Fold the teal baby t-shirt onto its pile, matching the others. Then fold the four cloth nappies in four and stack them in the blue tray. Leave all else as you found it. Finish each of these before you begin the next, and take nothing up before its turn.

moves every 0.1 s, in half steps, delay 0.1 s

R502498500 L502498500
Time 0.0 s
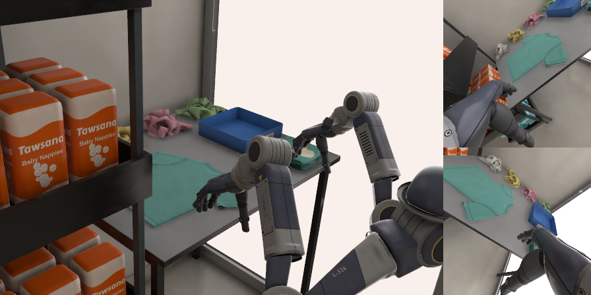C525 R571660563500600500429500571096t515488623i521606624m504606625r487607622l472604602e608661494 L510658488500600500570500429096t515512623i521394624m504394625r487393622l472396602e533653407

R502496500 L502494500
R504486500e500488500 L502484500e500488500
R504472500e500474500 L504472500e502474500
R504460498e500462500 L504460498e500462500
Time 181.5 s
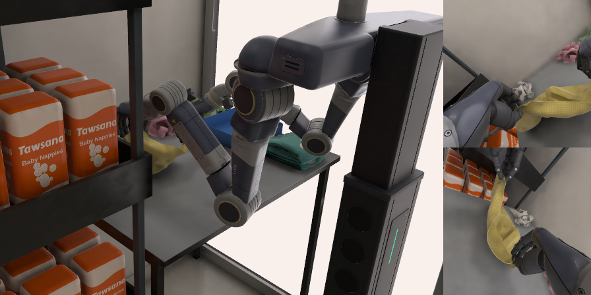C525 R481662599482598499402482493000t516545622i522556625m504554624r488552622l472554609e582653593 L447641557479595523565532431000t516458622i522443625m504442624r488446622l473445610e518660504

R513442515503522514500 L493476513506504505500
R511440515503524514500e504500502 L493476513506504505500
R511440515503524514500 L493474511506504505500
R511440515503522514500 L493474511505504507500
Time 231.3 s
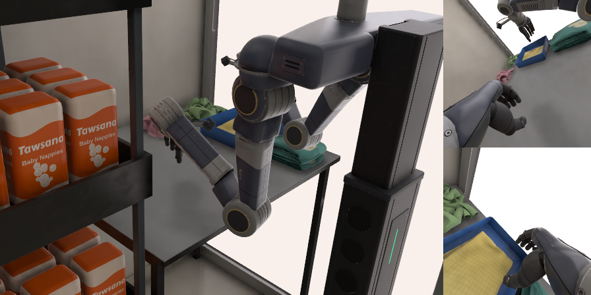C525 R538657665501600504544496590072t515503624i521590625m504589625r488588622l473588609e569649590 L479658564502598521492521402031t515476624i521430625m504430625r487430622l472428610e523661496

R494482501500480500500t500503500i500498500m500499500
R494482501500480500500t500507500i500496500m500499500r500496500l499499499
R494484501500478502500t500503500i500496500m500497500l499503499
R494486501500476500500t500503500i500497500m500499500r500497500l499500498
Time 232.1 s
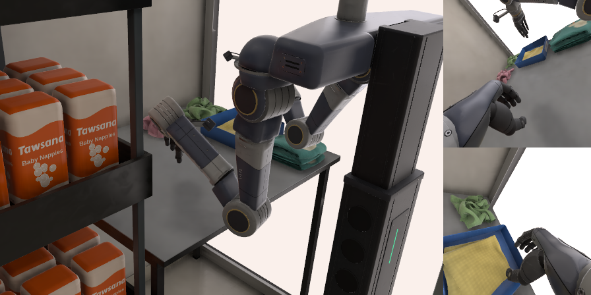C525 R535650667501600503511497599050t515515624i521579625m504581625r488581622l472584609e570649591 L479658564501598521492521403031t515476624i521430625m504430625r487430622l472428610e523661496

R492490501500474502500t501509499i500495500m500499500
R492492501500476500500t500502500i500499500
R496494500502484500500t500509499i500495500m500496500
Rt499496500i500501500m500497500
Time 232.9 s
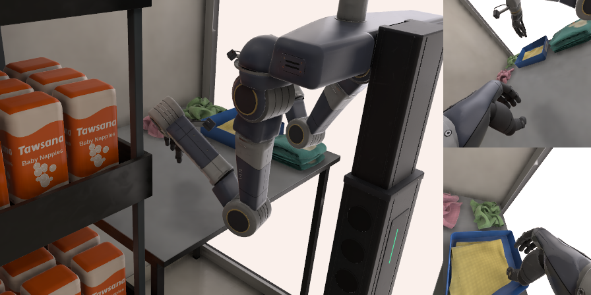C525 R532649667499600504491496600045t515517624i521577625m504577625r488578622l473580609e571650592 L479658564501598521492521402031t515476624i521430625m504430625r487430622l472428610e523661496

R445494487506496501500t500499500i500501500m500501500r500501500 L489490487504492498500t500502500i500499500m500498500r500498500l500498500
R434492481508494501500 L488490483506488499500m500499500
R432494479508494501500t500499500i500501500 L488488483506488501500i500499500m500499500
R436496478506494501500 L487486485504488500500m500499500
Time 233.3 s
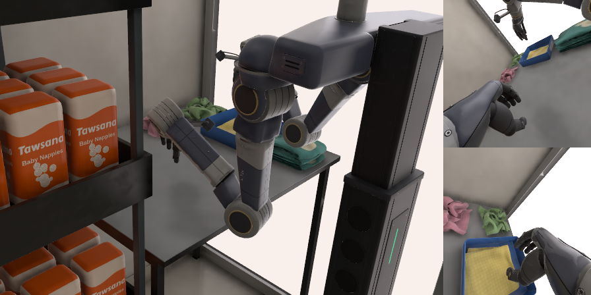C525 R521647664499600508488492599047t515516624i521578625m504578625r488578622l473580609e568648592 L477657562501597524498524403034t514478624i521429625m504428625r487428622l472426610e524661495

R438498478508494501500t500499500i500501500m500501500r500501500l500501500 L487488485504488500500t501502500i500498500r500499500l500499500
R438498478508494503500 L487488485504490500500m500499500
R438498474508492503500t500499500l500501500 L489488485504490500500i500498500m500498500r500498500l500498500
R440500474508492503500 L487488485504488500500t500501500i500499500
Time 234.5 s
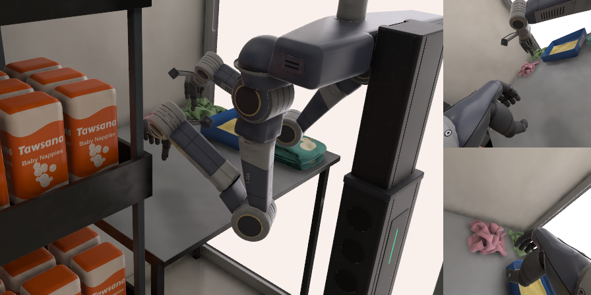C525 R480651647493597525473474593051t515514624i521580625m504580625r488581622l472583609e558644586 L467649552492594532523533408044t515483624i521424625m504424625r487424622l472422610e527661493

R493502493
hold
hold
hold
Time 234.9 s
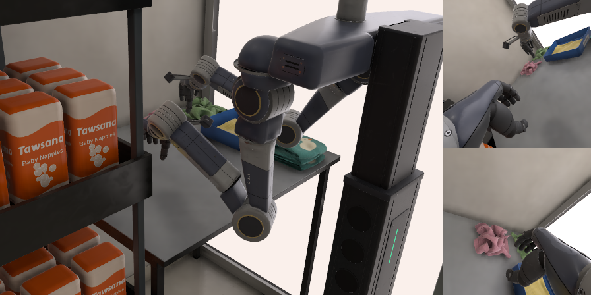C525 R478652646492596526472472592051t515514624i521580625m504580625r488581622l472583609e557644585 L467648552491594533524534409044t515483624i521424625m504424625r487423622l472422610e528661492

L502500500
B503497500
B510488502
B518479503
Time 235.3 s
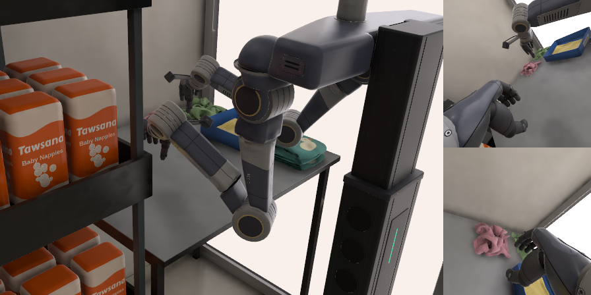C525 R478652646492596527472472592051t515514624i521580625m504580625r488581622l472583609e558644586 L467648552491594533524534409044t515483624i521424625m504424625r487423622l472422610e528661493

L505500509500500500500 B520476503
B515482502
hold
L500496484
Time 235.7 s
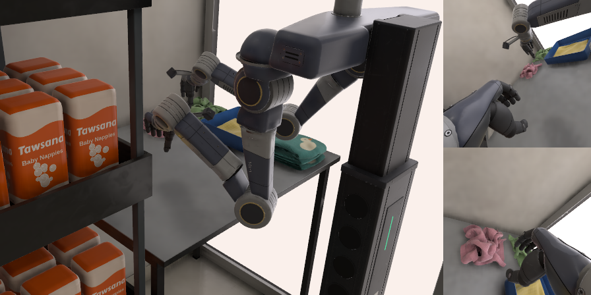C525 R478653659492596525471473592051t515514624i521580625m504580625r488581622l472583609e558644597 L468649565491594532525533409044t515483624i521424625m504424625r487423622l472422610e529661504

hold
hold
hold
hold
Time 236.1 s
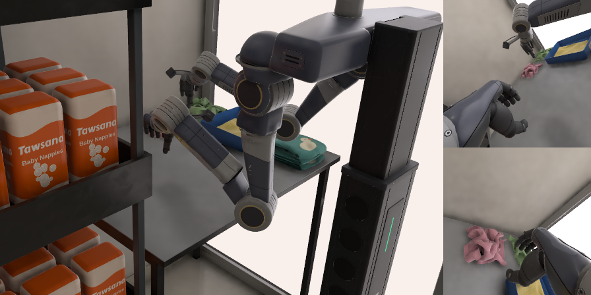C525 R477652655492596527471472591051t515514624i521580625m504580625r488581622l472583609e558644597 L467648561491594533525535410044t515483624i521424625m504424625r487423622l472422610e529661504

hold
hold
hold
hold
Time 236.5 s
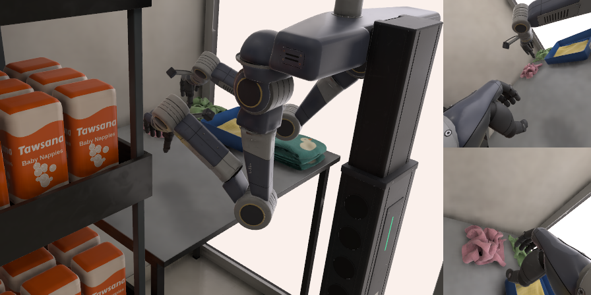C525 R478652657492596526471472592051t515514624i521580625m504580625r488581622l472583609e558644597 L468648563491594533525534409044t515483624i521424625m504424625r487423622l472422610e529661504

R499522514494504499500i500499500r500499500l500499500
R497546530490508497500t500501500
R498554536488510497500t500506500i500497500m500499500l500499500
R499552534488510499500t500502500i500498500m500498500r500498500l500498500
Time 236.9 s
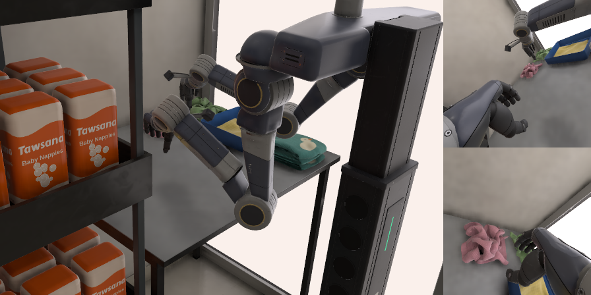C525 R477659661494597522474477594051t515514624i521579625m504580625r488580622l472582609e557643598 L468648563491594533525534409044t515483624i521424625m504424625r487423622l472422610e529661504

R497550532488510499500t501506500i500497500
R497550530488510499500t500499500i500500501m500501500r500498500l500498500
R497550532488510499500i500499500m500499500
R497550530488508497500
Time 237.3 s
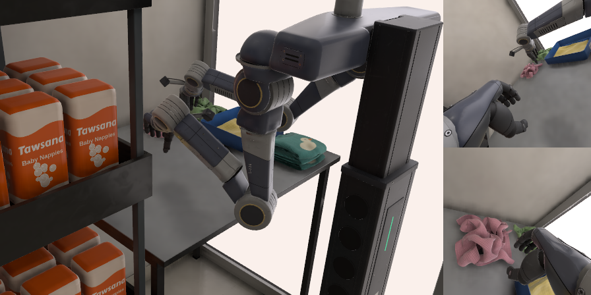C525 R476670667497599513481487597045t515518624i521577626m504579625r488578622l472580609e554639601 L468648563491594533525534409044t515483624i521424625m504424625r487423622l472422610e529661504

R498542520
R501532508498502500500i500501500
R504526504i500501500
R502524502
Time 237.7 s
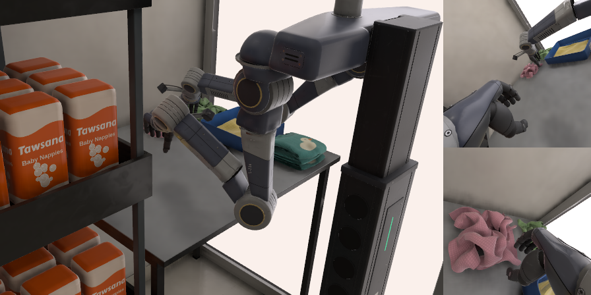C525 R475680671499600508484492598046t515516624i521577625m504577625r488578622l472580609e551635604 L468648563491594533525534409044t515483624i521424625m504424625r487423622l472422610e529661504

R502526502498500502500
R502526502
R502516502
hold
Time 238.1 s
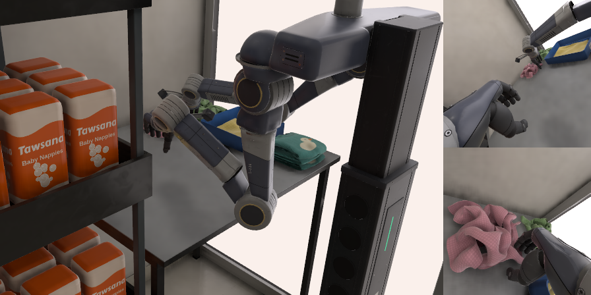C525 R475685672498600507484493599047t514516624i521577625m504577625r488578622l472580609e551635605 L468648563491594533525534409044t515483624i521424625m504424625r487423622l472422610e529661504

hold
Rt501504500i500497500m500497500r500497500l500497500
Rt501505500m500499500r500494500l500494500
Rt502514498i500493499m500497499r500497500l500497500
Rt502522496i500490498m500495499
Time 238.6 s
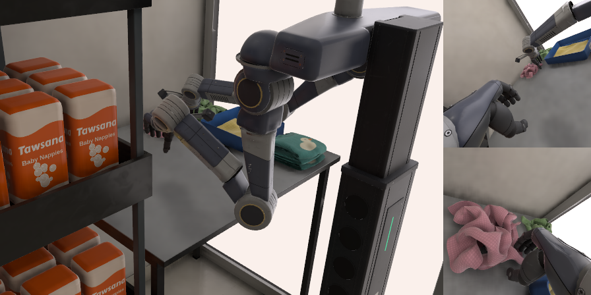C525 R475685672498600507484493599043t514517624i521575625m504576625r488575622l472577609e551634605 L468648563491594533525534409044t515483624i521424625m504424625r487423622l472422610e529661504

Ri500491498m500494499r500498500l500498500
Rt501513497i500492499m500494500r500494500l500494500
Rt501510497i500493499m500493499r500492500l500492500
Rt500508498i500493499m500494499r500493500l500493500
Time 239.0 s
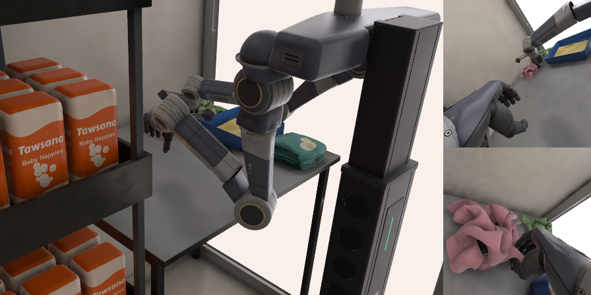C525 R475686672498600507484493599014t517538620i521565623m504570624r488572622l472573609e551635605 L468648563491594533525534409044t515483624i521424625m504424625r487423622l472422610e529661504

Rt500506498i500494499m500494499r500494500l500495500
Rt500504499i500495499r500495500l500496500
Rt500504499i500495499m500496500r500496500l500496500
Rt500505499i499494499m500497500r500497500l500496500
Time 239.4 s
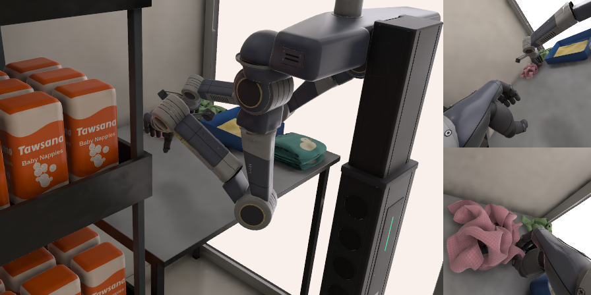C525 R475686672499600507484493598001t517545619i521559623m504562623r488563622l472565609e551635605 L468648563491594533525534409044t515483624i521424625m504424625r487423622l472422610e529661504

Rm500497500r500497500
Rt500507498i499493498m500497500r500497500l500497500
Ri500492498m500497500r500497500
Rt501508497m500497499l500498500
Rt501509497i500490497m500496499r500498500l500498500
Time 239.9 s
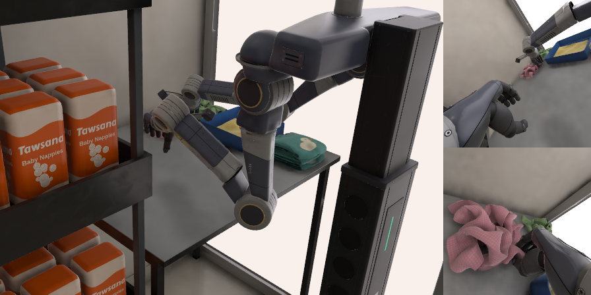C525 R475685672498600507484493598000t516545620i521559624m504559624r488558622l472560609e551635605 L468648563491594533525534409044t515483624i521424625m504424625r487423622l472422610e529661504

Rr500498500l500498500
hold
Rt501510496i500489497m500496499r500498500l500498500
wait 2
Rt501512496i499488496m500495499r500498500l500498500
R502494498t501512495 L502500498
R501468494506496501500 L501506488496498500500
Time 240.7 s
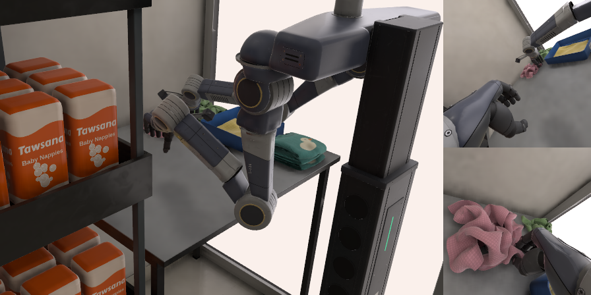C525 R475685672498600507484493598000t517545621i522558625m504557624r488555622l472556609e551635605 L468648563491594533525534409044t515483624i521424625m504424625r487423622l472422610e529661504

R497442488510492501500t501513495i498487496m501495498r500498500l501498500 L501512474494498499500
R498430484512492501500i498487495 L501514468492498497500
R498430484512492501500m501495498 L501516468492498497500
R498432482512490501500t501514494i499486495m500494498l500499500 L501516470492498499500
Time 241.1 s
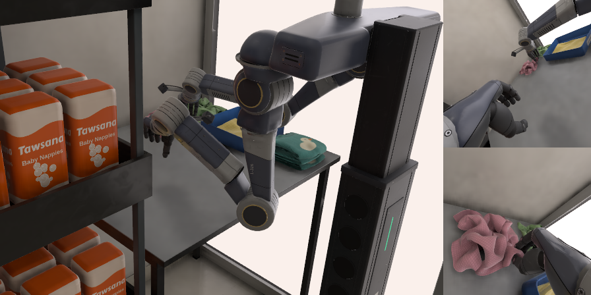C525 R474675670497599513480487597000t516545622i521559626m504556625r488552622l473554609e552637603 L468651558492595529526530409044t515483624i521424625m504424625r487423622l472422610e530661503

R496434481512488503500r500499500 L501516472492496499500
R496436480512488503500 L501516470492496497500
R498436478512488503500i500485495 L501516470492498497500
R498436476512488503500 L501516470492498497500
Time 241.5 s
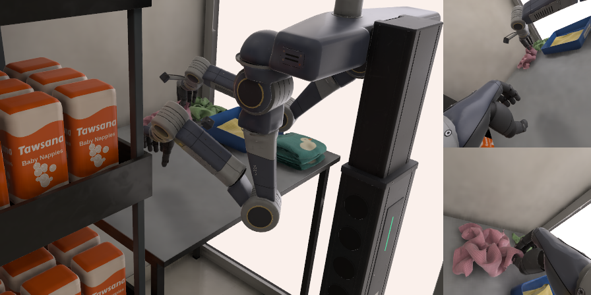C525 R473661666494597522472477593000t516545622i520559626m504556625r488551622l473553609e554640601 L467655552493597524529525408044t515483624i521424625m504424625r487423622l472422610e533661502

R497436474512488503500i500485494 L501516470492498497500
R499438472512486505500t502515493m501494497r500499500l500499500 L501516470492498497500
R499438470510484505500 L501516470492496499500
R499438466510484505500 L501516470490496499500
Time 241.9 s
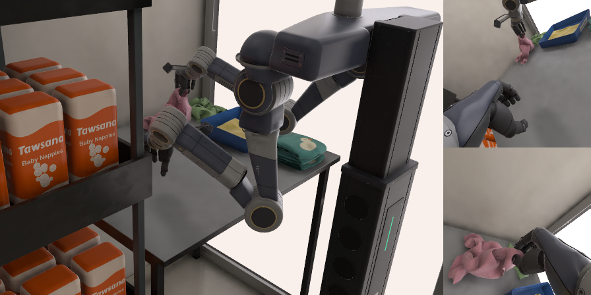C525 R472647661488595530464468588000t516545622i522558626m504556625r488551622l473553609e555641600 L467658545495598518531519407044t515483624i521424625m504424625r487423622l472422610e534660501

R500436464512486505500 L501514470492498497500
R500440464512484505500 L501514470492498497500
R502442464510484505500 L501514472492498497500
R504442462510484505500 L502510484
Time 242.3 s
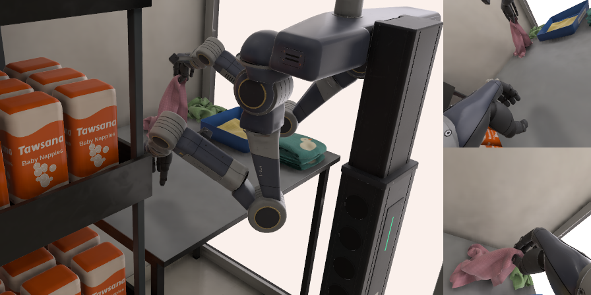C525 R471633654481591535456460580000t516545622i522558626m504556625r488550622l473552609e556642599 L467662538496599512533513407044t515483624i521424625m504424625r487423622l472422610e535660501

R504444460510482505500 L501502494
R504450460507482507500
R506452460507482507500
R508456461507482507500
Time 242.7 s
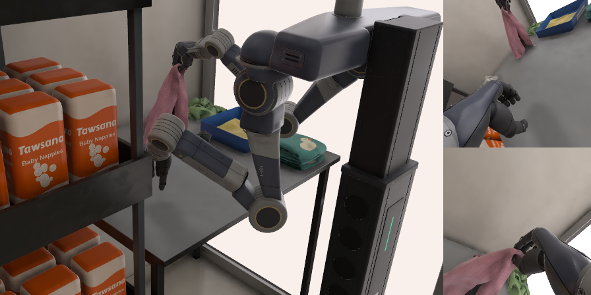C525 R471621645472588538448452571000t516545622i522558626m504556625r488550622l473552609e556643598 L467663536497599510534511406044t515483624i521424625m504424625r487423622l472422610e535660501

R510458461507482507500
R510462461507480507500
R512464459505480507500
R516466459505480507500
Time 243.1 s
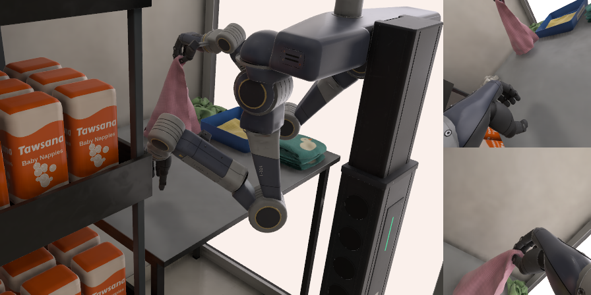C525 R472612637462584539441446560000t516545622i522558626m504556625r488550622l473552609e557644597 L467663536497599510534511406044t515483624i521424625m504424625r487423622l472422610e535660501

R516466457505480507500
R518466456505480507500
R521468454503480506500
R523470452503480506500
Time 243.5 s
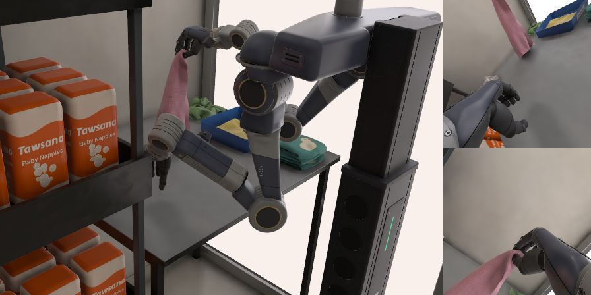C525 R475605627452580536435441548000t516545622i522558626m504556625r488550622l473552609e559645597 L467663536497599510534511406044t515483624i521424625m504424625r487423622l472422610e535660501

R523470452503478506500
R525472450503478506500
R527472450503478506500
R529474447503476506500
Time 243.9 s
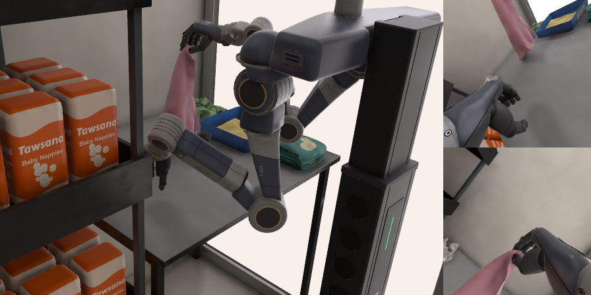C525 R480598616443577530432436536000t516545622i522558626m504556625r488550622l473552609e560646596 L467663536497599510534511406044t515483624i521424625m504424625r487423622l472422610e535660501

R529476447501476506500
R531478447501476506500
R534480445502476504500
R534482445502476504500
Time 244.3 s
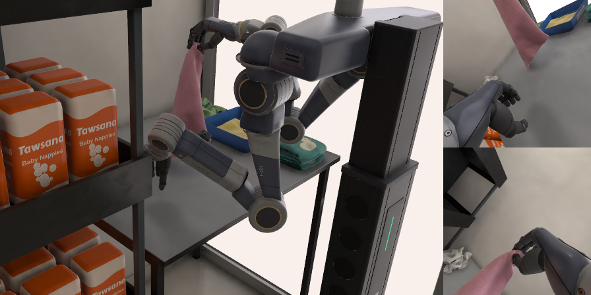C525 R486593604435573520430432522000t516545622i522558626m504555625r488550622l473552609e561646596 L467663536497599510534511406044t515483624i521424625m504424625r487423622l472422610e535660501

R534482443499476506500
R538486441499476506500
R536488445500476504500
R523492466500484502500
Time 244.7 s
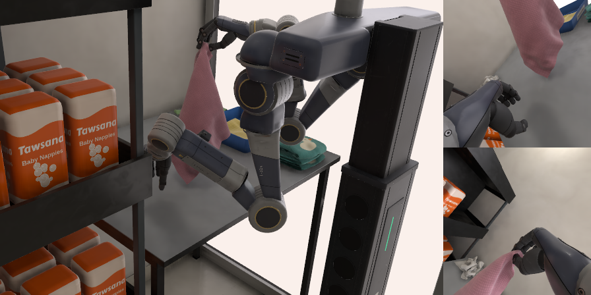C525 R493589592430571509430429508000t516545622i522558626m504555625r488550622l473552609e561647595 L467663536497599510534511406044t515483624i521424625m504424625r487423622l472422610e535660501

hold
R502500500 L502500500
hold
hold
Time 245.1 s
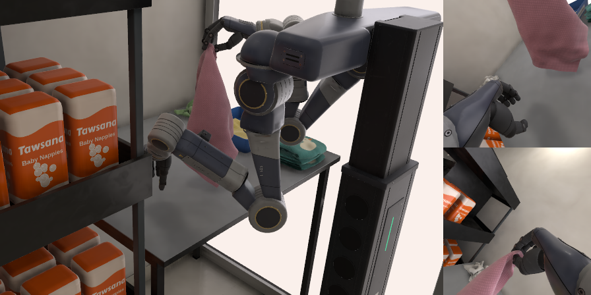C525 R495588587429570504430428504000t516545622i522558626m504555625r488550622l473552609e561647595 L467663536497599510534511406044t515483624i521424625m504424625r487423622l472422610e535660501

hold
hold
R498500502500510500500
R492500503500520500500
